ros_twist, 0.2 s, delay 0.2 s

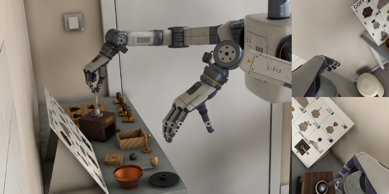R 658 -341 196, 7 3 -100, 95 29 8, 0, tips 15 38 124, 16 55 125, 6 45 63, -10 43 56, -22 41 51. L 501 382 271, 0 0 -100, -100 0 0, 96, tips 15 12 123, 21 -106 124, 4 -106 125, -13 -107 122, -28 -104 102. Camera 842 1465 747, -20 -93 -31, -97 23 -6

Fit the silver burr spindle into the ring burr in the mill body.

right_twist: {linear: {x: 0.002, y: 0.004, z: -0.017}, angular: {x: 0.00, y: 0.00, z: 0.00}}
right_gripper: {position: 0.000}
right_thumb: {thumb_x: 0.000, thumb_y: 0.000, thumb_z: 0.000}
right_index: {index_x: 0.000, index_y: 0.000, index_z: 0.000}
right_middle: {middle_x: 0.000, middle_y: 0.000, middle_z: 0.000}
right_ring: {ring_x: 0.000, ring_y: 0.000, ring_z: 0.000}
right_little: {little_x: 0.000, little_y: 0.000, little_z: 0.000}
left_twist: {linear: {x: 0.000, y: 0.000, z: 0.000}, angular: {x: 0.00, y: 0.00, z: 0.00}}
left_gripper: {position: 0.096}
left_thumb: {thumb_x: 0.000, thumb_y: 0.000, thumb_z: 0.000}
left_index: {index_x: 0.000, index_y: 0.000, index_z: 0.000}
left_middle: {middle_x: 0.000, middle_y: 0.000, middle_z: 0.000}
left_ring: {ring_x: 0.000, ring_y: 0.000, ring_z: 0.000}
left_little: {little_x: 0.000, little_y: 0.000, little_z: 0.000}
